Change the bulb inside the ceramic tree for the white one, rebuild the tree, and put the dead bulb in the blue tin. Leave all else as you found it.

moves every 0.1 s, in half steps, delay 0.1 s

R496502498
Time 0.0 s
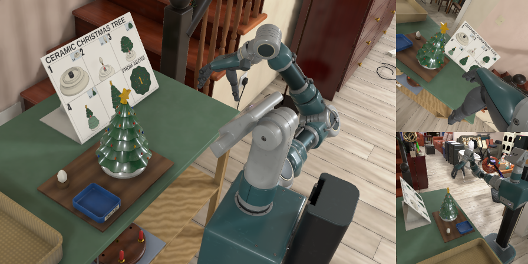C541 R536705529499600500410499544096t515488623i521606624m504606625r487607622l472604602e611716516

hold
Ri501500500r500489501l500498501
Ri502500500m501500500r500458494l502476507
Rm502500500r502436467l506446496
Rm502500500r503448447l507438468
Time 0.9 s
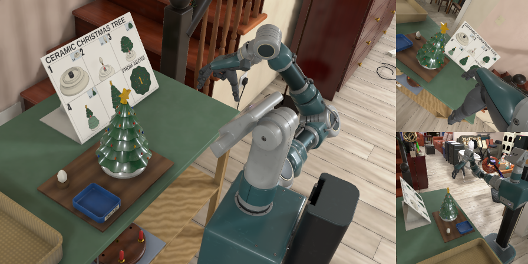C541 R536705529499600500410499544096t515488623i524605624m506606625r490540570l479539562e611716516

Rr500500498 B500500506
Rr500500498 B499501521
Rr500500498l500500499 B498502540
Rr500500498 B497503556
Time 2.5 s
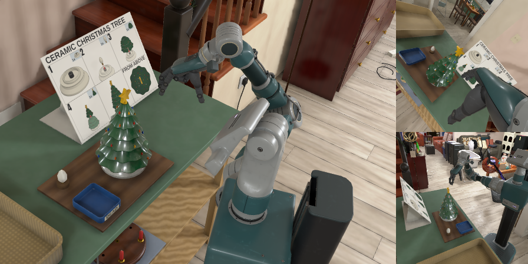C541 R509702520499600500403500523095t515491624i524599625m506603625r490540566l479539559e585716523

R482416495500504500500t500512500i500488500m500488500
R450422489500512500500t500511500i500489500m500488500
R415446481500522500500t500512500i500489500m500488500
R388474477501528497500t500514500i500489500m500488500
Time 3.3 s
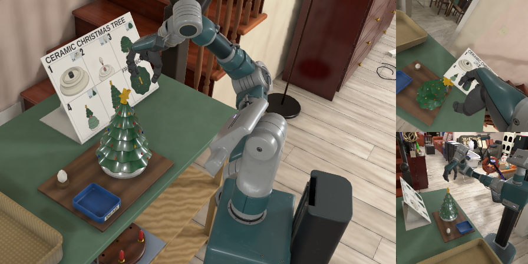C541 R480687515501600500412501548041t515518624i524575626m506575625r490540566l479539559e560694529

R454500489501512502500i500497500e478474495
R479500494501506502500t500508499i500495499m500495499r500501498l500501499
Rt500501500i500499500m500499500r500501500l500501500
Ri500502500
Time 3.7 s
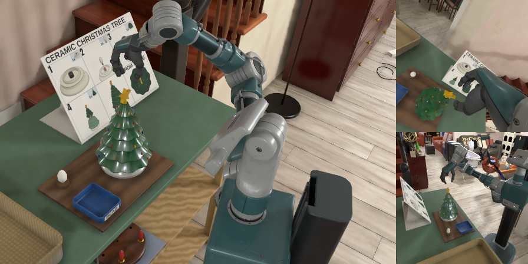C541 R472687513500600500416500554033t515523624i524570625m506571625r490541565l478539559e554687528

R503498496500500500500t500498500r500500501l501500501
Rt500499500m500501500
R500504496t500505500i500495500m500495500
R496514495
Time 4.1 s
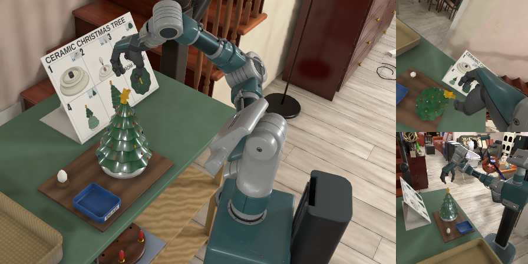C541 R472687513500600500416500554037t515521624i524573625m506572625r490541566l479539560e554687528

R490530498i500495500
R486548498t500504500i500495500m500495500
R488558497t500504500i500495500m500495500
R494558496i500495500m500495500
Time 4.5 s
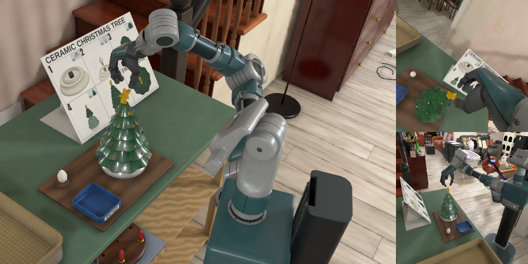C541 R469696513500600500416500554023t515527624i524565626m506565625r490541566l479539560e555690529

R498546496t500504500i500494500m500495500
R501536497t500504500i500494500m500495500
R500522496t500504500i500494500m500495500
R501510497500502500500t500504500i500494500m500495500
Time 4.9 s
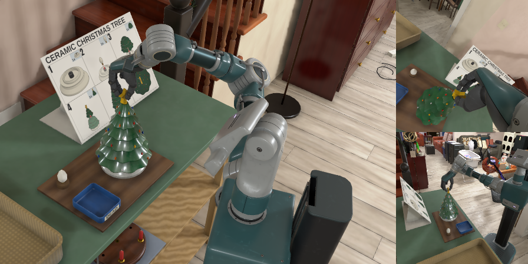C541 R469703513500600500416500554013t515531624i524559626m506559625r490541566l479539560e557693529

Rt500499500i500494500m500495500
R501500497500500500500i500494500m500495500
Rm500495500
Rt501515496i498493497m500495497r500500499l500500499
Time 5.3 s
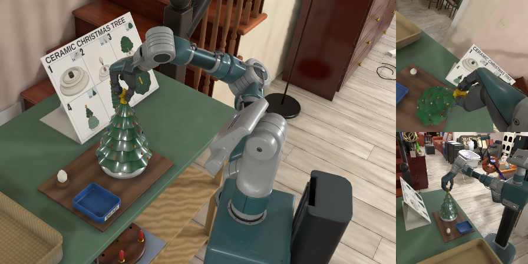C541 R469704513500600500416500555008t515530625i524553626m506554626r490541566l479539560e557693530

Rt503529489i496488493m499490493r500500497l500500497
Rt504538482i495484491m499486490
R501490497t504535483i496483491r500500497
R501476497t504534484i495482492m500484491r500500497l501501498
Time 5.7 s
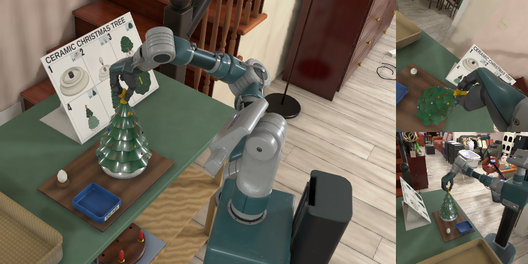C541 R469704513500600499416501555004t515534624i528551625m505554625r490540563l479539557e557693530

R509462509i492485493l501501498
R523454529t506534484i494483492r500500497l501501498
R541464556i497480490r500500497l500500498
R554486578
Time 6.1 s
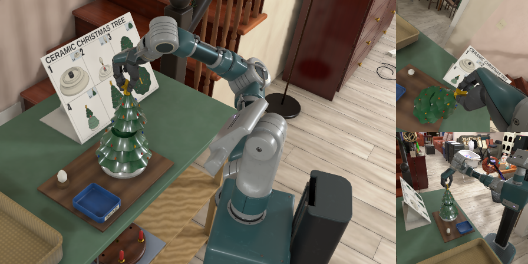C541 R471697517500600500416500555004t515534624i525553626m504553625r490540561l479541555e558692529

R561506593i493482491r500501497l500500498
R565512597
R565512595
R565512595t504534484r500501498l500501498
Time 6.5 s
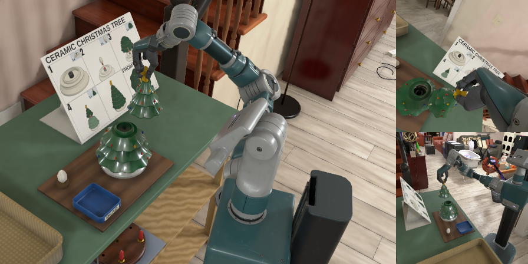C541 R483698536500600499416500555004t515534624i526552625m504553625r490541558l479541552e567701529

R564514594
R565514595502500499500
R564512595r499501499e526524494
R564512595e523516493
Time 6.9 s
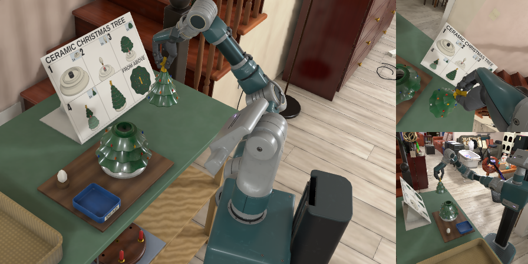C541 R497701559500600500416500554004t515534624i526552625m504553625r490542556l478542551e574710528

R564514594
R564516594
R560526591
R557540585
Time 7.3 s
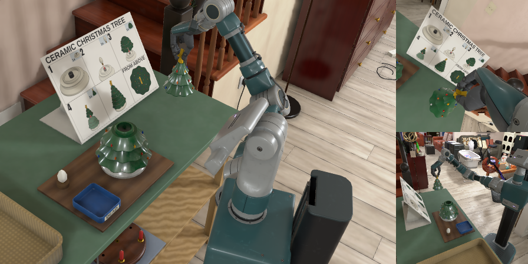C541 R510706578500600500416500554004t515534624i526552625m504553625r490542556l478542551e577712527

R549560572t505535484i492482491m500484490r500501500
R538582555
R524600531e532538484
R512606510e538538482
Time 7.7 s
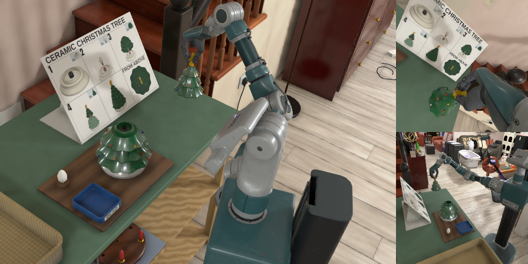C541 R518722591500600500416500555004t515534624i526551625m509554625r490543556l478542551e581718525

R504596498t506535483m496484491e535534481
R500576496
R500550496
R501530497
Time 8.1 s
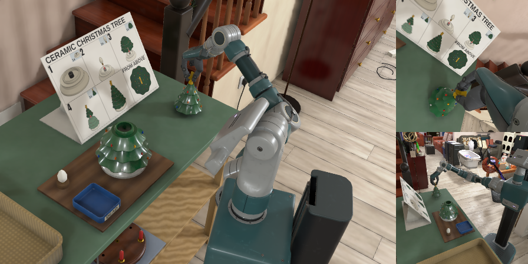C541 R518737591500600500416500555004t515534624i526551625m508554625r490543556l478542551e586723522

R499514498
hold
hold
R500498500500500500500t507535483m497484490
hold
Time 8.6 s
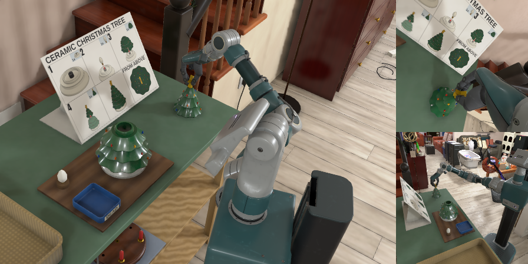C541 R518740591500600500416499555004t515534624i526551625m508554625r490543556l478542551e587725521

hold
hold
hold
R501496497t508535482i493482490m499483490
hold
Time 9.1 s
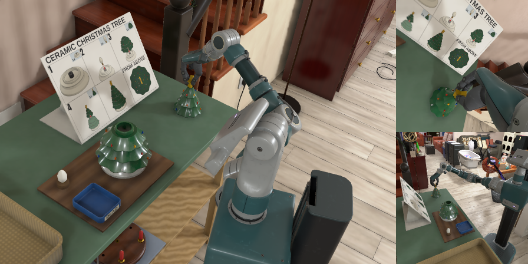C541 R518740591500600500416499555004t515534624i526551625m505554625r490543556l478542551e587725521

hold
hold
R501502497t504526489i497484493m498489493
R503506496499502498500t500509497i500494498m499497498
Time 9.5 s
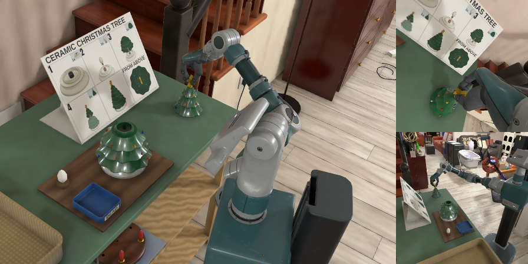C541 R518739591500600500416499555003t518535624i522554626m507552624r490543556l478542551e587725521

R503504496499500498500t499499500i501500500m501501500
R501502497t499498500i501500500m502502501
R501490497t499498500i500501499m501502500
R500472496t499498500i500501499m500503500
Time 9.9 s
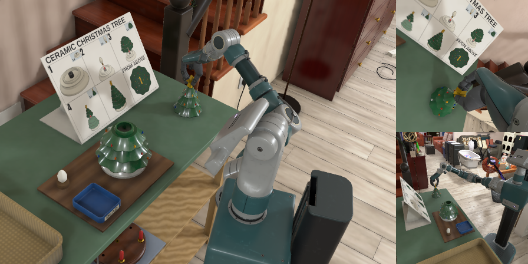C541 R518740591500600500416500555007t517533624i522556626m506554625r490543556l478542551e587725521

R492442484t499495500i501507500m500508500r500499501l500499501
R479424466t499491500i501514499m500513500r500499502
R460436437t499487500i501519499m500517500r500498506l500499504
R446466413t499484500i501517499m500518500r500499504
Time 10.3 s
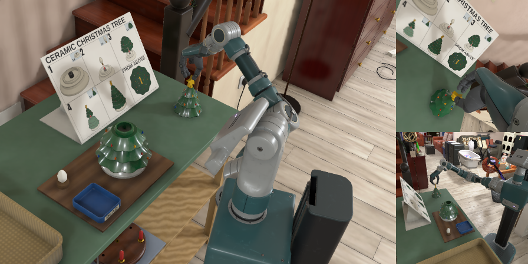C541 R516730588500600500416500555020t516528624i523563626m507562625r490542557l478541551e585723523

R436486398t499483500i500516500m500518500r500497504l501499506e507502496
R435490394t500489500r500499505e506494499
R435492394m500507500l501499504
R436492396t500499500i500502500
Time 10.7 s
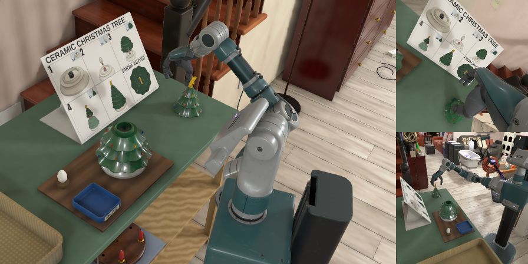C541 R503726567501600500416500555061t515509624i523585625m507584625r490540564l478539558e585722523

R434492397r500500502
R436492396r500500501
R436490396
R436490396
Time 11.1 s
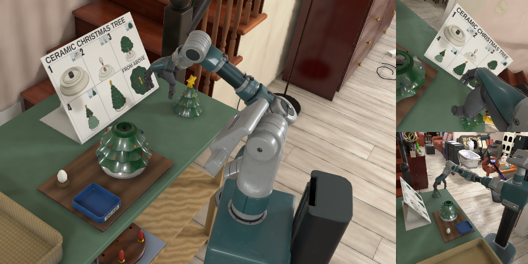C541 R490724546501600500416500555062t515508624i523586625m507585625r490540566l479539559e580718525

R434492397501500502500
R436492396
R438492401
R444492407
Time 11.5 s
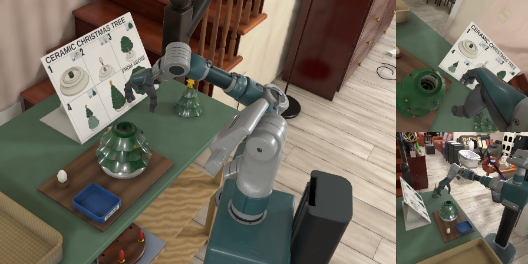C541 R479723528500600501416500555062t515508624i523586625m507585625r490540566l479539559e574710528

R458494432
R474496455498500501500
R489498477
hold
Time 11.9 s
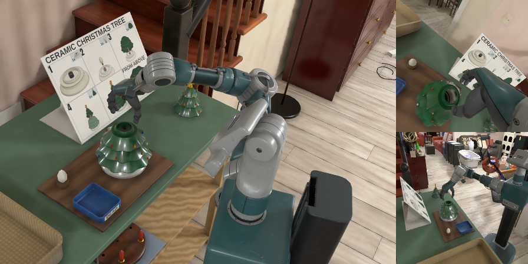C541 R470722513500600500416500555062t515508624i523586625m507585625r490540566l479539559e564700530

hold
hold
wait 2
R503498496
R502496495
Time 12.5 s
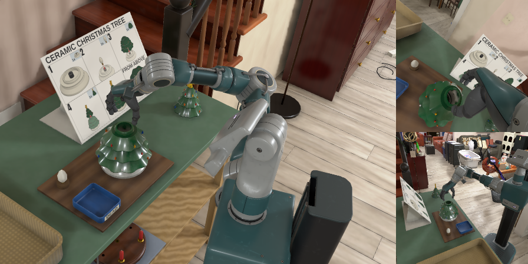C541 R470722513500600500416500555062t515508624i523586625m507585625r490540566l479539559e564700530

hold
hold
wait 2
Rt500495500i500507499m500503500r500500501
Rt499480499i500522495m499515498r500500512l500499506
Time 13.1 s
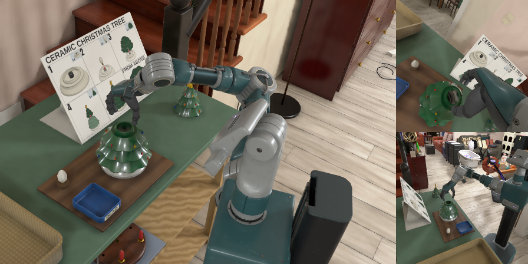C541 R470722513500600500416500555064t515507624i523587625m507586625r490540566l479539559e563700530

Rt499467492i499533489m499529493r497523541l499506529
Rt501466486i498532486m498537486r494565546l494539545
Rt500475484i498522488r495589523l490579523
Ri499513491r500569498l490576498
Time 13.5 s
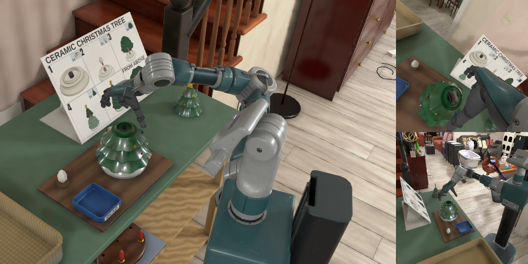C541 R470722513500600500416500555096t515470613i522624611m505623613r485597617l473575606e563700530

Rt500494494m499507495r503533489l494549479
Rt500498497r503510494l500516487
R501502497r501503498
R500514496l502502497
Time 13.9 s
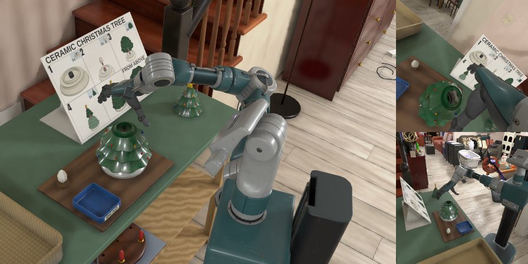C541 R470722513500600500416500555096t515464606i521630607m504630609r488631605l469623585e563700530

R499530494499500498500
R499556489498500496500
R498576487498500496500l500501500
R500584487
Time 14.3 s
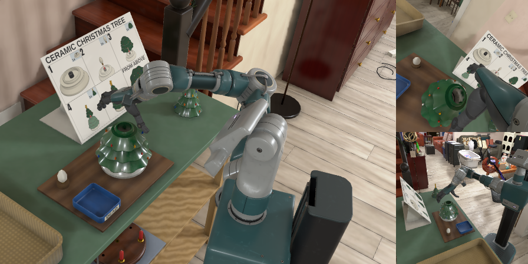C541 R469732511502600499416502555096t515464606i521630607m504630608r488631604l469625583e564702530

R502576490499500498500
R502560495
R501540497
R501522497
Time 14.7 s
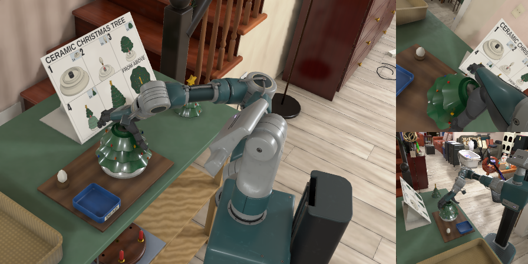C541 R469745510503600498416504555096t515464606i521630607m504630608r488631604l470624585e566704530

hold
hold
hold
Rt500504505i500495505m500495504r500495504l502495506
hold
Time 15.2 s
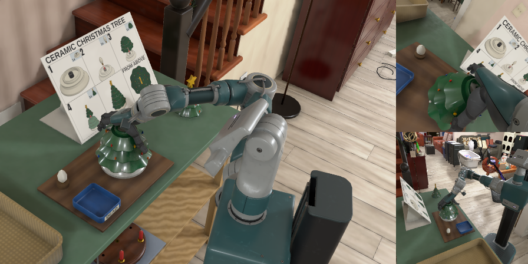C541 R469746510503600498416503555096t515464606i521630607m504630608r488630604l470624585e566704530

Rm500495504r500496504l501495505
Rt500503503i500494505m500496504r500496504l501495505
Rt500503502i500494504m500496504r500496504l500495505
Rt500503502i500494504m500496504r500495504l500495504
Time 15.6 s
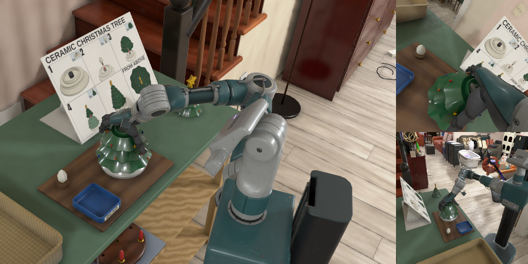C541 R469746510503600498416503555096t515469612i521623613m504624614r488625610l472615594e566704530

Rt500504502i500494504m500495504r500495504l500495504
Rm500494504r500495504l500495503
Rt500504502i499500500m500494504r500495504l500495503
Rt500504503i500501499m500499500r500494504l500495503
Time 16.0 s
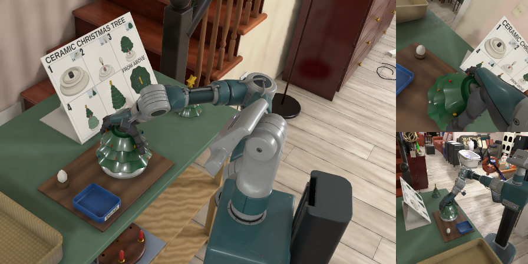C541 R469746510503600498416503555096t515474615i521618617m504618619r488618616l472608599e566704530

R503500496t500504503r500493504l500496503
Rt500504503r500498501
Rt500505503l500501500
Rl500502499
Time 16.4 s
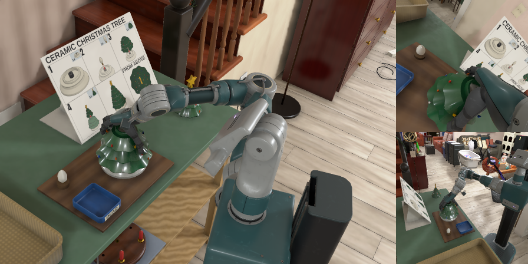C541 R469746510503600499416503555096t515478618i521619616m504618618r488615617l472605602e566704530

Rt500505501i500498501m500498500r500497501l500505496
Rt501518505i499491504m500494502r500495502
Rt501531506i499485506m500490503r500493502
Rt501535506i499484505m500489503r500492503
Rt500534506m500489503
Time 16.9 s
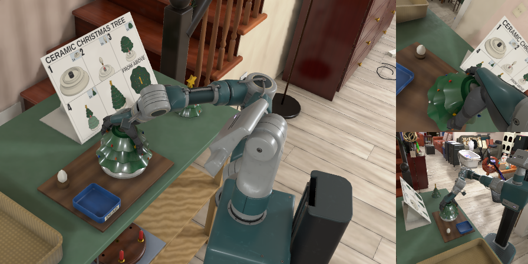C541 R469746510503600498416504554096t516482619i521615618m504616619r487615617l472607600e566705530

Rr501493502
Rt499534505
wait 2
R501486497
R502468499
R502434499
R506408504t497534505i500486505
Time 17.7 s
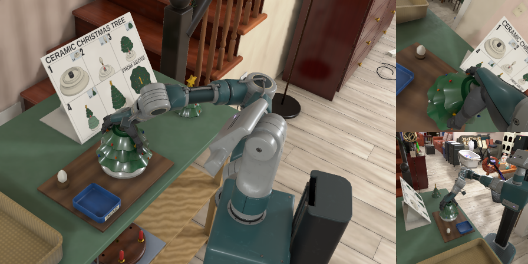C541 R470743510503600498416504555096t516483620i521615617m504616619r487614617l472607600e565704530

R525400523501500502500
R549418550
R571452572
R578480582
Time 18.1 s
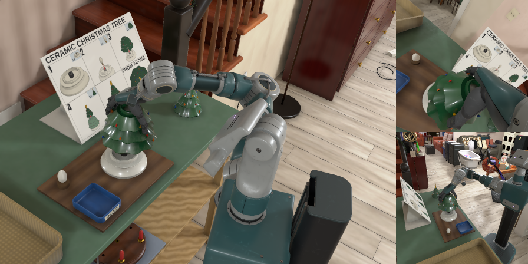C541 R474727515502600498416503555096t516483620i521615618m504616619r487615617l472608600e568705529

R582496585t496533504r502493502
R582502585e554572474
R582512585
R577526580501500497500
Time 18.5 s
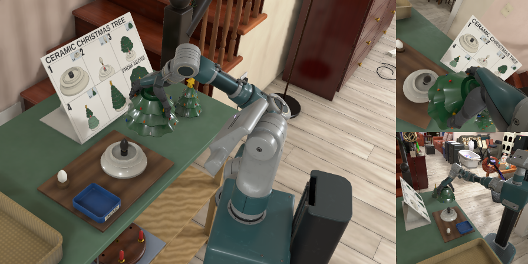C541 R492726535502600498416503555096t516484620i521616617m504617619r487615617l472608600e582724523

R563554565
R545580547t495532504m501488503r502491503
R525600523
R510602506e539542461
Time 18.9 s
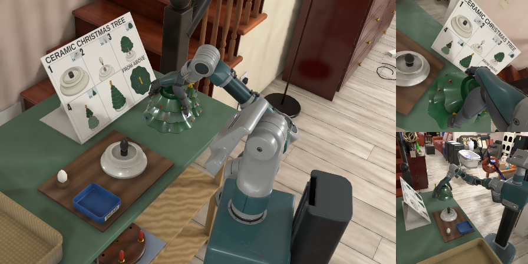C541 R503739548503600498416504555096t515484620i522616617m504617619r488616616l472608600e590736516

R500584496e530528470
R500558496e521518479
R498534496
R499520498t498531504m500488503
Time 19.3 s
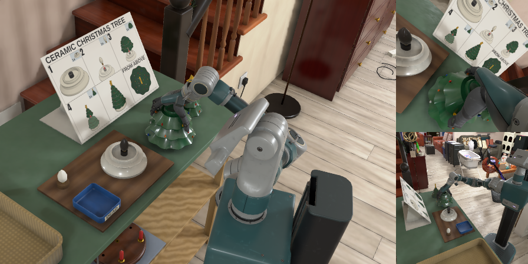C541 R504755548503600498416503554096t514484620i522616617m505617619r488616616l472608600e594741511

R499506498
R501502497
hold
hold
R499496498500500500500
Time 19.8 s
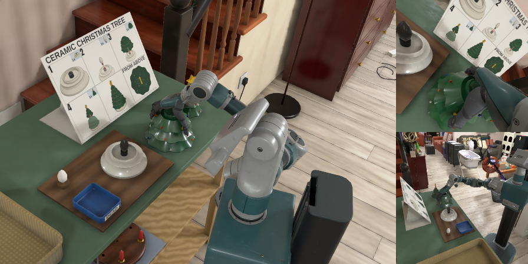C541 R504756548503600498416504554096t514484620i522616617m505617619r488616616l472608600e594741511

Rt499531504m499488503r502490504l500502499
hold
hold
R501496497500500500500i498486505r501488504
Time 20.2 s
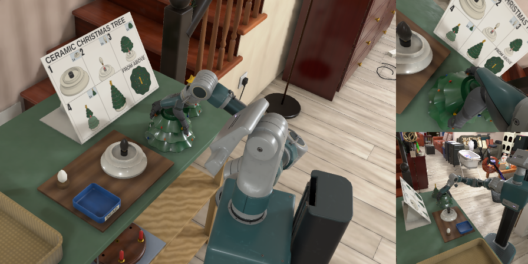C541 R504756548503600497416504554096t514484620i522616617m504617619r488616617l472610598e594741511

hold
hold
R499496498
R501496497
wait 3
R499498498t498524504i499489504m500491502r502491503
R499506498503502501500t499509502i500496502m500496501r501496501
Rt500499500i500501500m500501500r500501500
